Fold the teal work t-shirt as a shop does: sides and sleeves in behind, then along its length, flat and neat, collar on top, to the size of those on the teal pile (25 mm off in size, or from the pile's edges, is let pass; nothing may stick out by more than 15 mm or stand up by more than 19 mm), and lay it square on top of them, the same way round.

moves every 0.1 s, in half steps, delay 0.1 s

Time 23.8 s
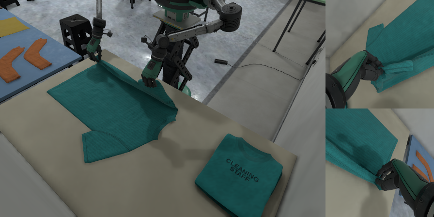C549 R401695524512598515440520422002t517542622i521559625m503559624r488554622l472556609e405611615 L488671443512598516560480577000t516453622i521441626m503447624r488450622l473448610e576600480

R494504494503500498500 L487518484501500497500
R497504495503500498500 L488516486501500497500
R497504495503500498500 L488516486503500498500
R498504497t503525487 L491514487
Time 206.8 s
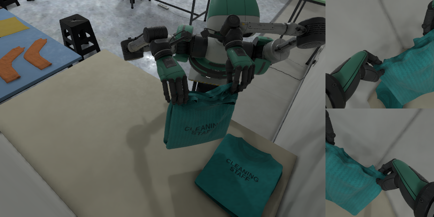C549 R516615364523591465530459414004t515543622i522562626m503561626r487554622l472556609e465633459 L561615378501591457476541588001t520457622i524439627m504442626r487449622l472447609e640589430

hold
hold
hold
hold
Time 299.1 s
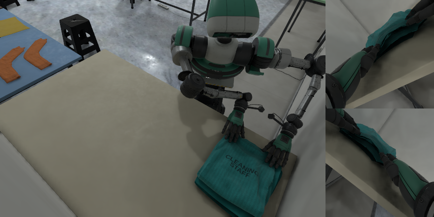C549 R598719399481589459462454420030t556604575i527644596m505653602r483645597l460623586e538659428 L636719368472589463554546570029t556396574i527357597m504347601r483355598l460378585e706650464

hold
R502494499 L503496501
R502486499 L504488502
R503478501e497498499 L504482502503500498500i500502501e501472497
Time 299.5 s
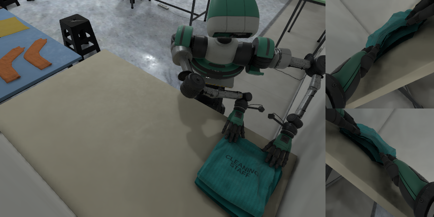C549 R598718399480589459462454420030t556604575i527643597m505653602r483645597l460623586e538659428 L636718368472589463554546570029t556396574i527357597m504347602r483355598l460378585e706650465

R501472502502502499500e499478496 L502476503m500501502e501464494
R501470502503502498500i501500500m500501500e502466496 L499472503503500498500i500500499m500500501e498464497
R503466501503500498500i501501499m500501499e498468497 L501468502503500498500i500498498m500498499e497466499
R499462498503500498500e491472497 L500464500503500498500e495460496
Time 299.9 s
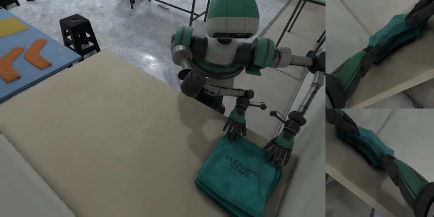C549 R598713400481590460461456419029t556604575i526642598m504652603r483645597l460623586e538655427 L637713369473590465555544571028t556396574i527359599m504348604r483355598l460378585e706644464

R495462496504500499500e485476496 L498464497505500497500e493454490
R491460489506500498500e478482496 L494462487505500497500
R484464484507500496500e469492497 L488464482505500497500e487458477
R482470481505500497500e467502498 L486470478505500497500e490474478
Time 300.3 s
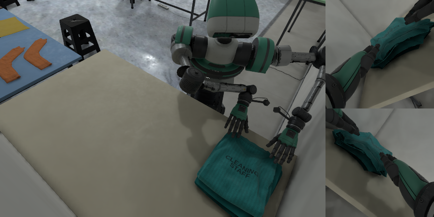C549 R598705399482591463461459418030t556604575i527644597m504653602r483645597l460623586e535650427 L637706368475591468556541572030t556396574i527357597m504346602r483355598l460378585e704634462

R481480479504500499500e470512498 L486478478503500498500e497502481
R480486477504502499500e473516499 L484482477502500499500
R482490476e474520501 L485484474502500499500
R481492475502502499500e477520501 L485490474503500498500
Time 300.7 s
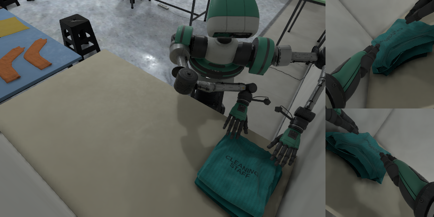C549 R594700394483593467459463416030t556604575i527644597m504653602r483645597l460623586e528651426 L633701363477593471557537573030t556396574i527357597m504346602r483355598l460378585e703633458

R481492475502502499500e479510502 L482490473
R482494476501502497500e483502499 L482494476
R483496478500504500500 L484494477
R487498480 L487498480499500498500
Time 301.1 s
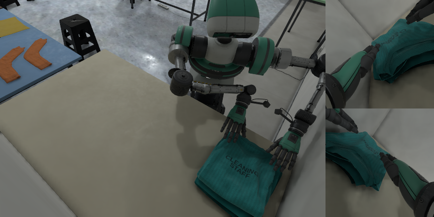C549 R590698388484593468458464417030t556604575i527644597m504653602r483645597l460623586e523653426 L630699358478594472557535574030t556396574i527357597m504346602r483355598l460378585e703643454

R489498483500502500500 L490496485
R493498490 L493498493500500500500
hold
hold
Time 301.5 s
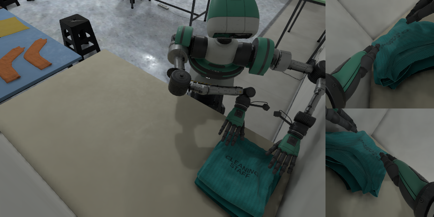C549 R587698385483594469457465417030t556604575i527644597m504653602r483645597l460623586e522653426 L628699354478594472558535574030t556396574i527357597m504346602r483355598l460378585e702650452

hold
hold
R496504498 L496502498
R494508494e492514503 L492506496
R493512493e491522504 L491510494498498501500
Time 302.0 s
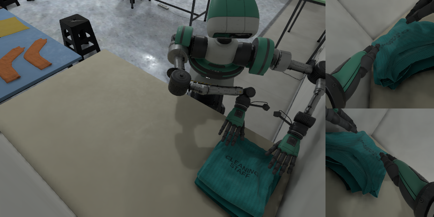C549 R587698385483593469457464417030t556604575i527644597m504653602r483645597l460623586e521653426 L627699354478594472558535574030t556396574i527357597m504346602r483355598l460378585e702651451

R493514493497500499500e492522503 L490512492
R492516491e491522504 L490514492498500501500
R492518491498500501500e491522504 L489514491
R492518491 L490518492498500501500
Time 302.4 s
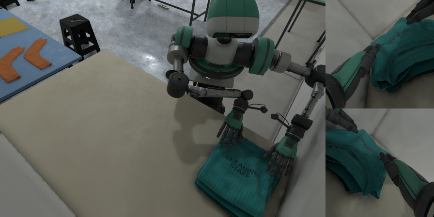C549 R586701383483593468457464418030t556604575i527644597m504653602r483645597l460623586e520658427 L625701353478593472557536574030t556396574i527357597m504346602r483355598l460378585e701656450

R494522494498500501500 L492522496498500501500
R496522493 L497522495497500502500
R497526495497500502500e501524504 L498524494
R498526497497502502500e503530508 L500524493498500501500
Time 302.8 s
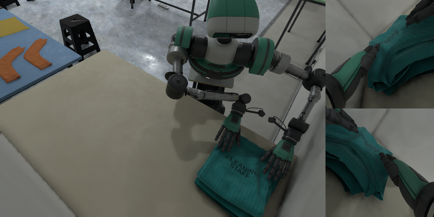C549 R584706381483593467457463418030t556604575i527644597m504653602r483645597l460623586e519661427 L624706351477593470557538573030t556396574i527357597m504346602r483355598l460378585e700660448

R499524498e503528508 L501524494
R499522498e502524506 L502522496
R498524501e500526507 L501522497
R499520498e500524507 L501520497
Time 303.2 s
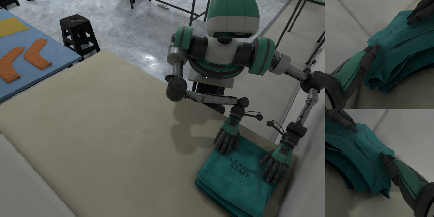C549 R584712380482592466456461419030t556604575i527644597m504653602r483645597l460623586e520667429 L624711349476592469556539573030t556396574i527357597m504346602r483355598l460378585e699664448

R499518498e500522507 L502516499
R500516500e500522507 L502516499
R500512500e500518507 L503512498
R500510500i499499501 L502510499m500502501
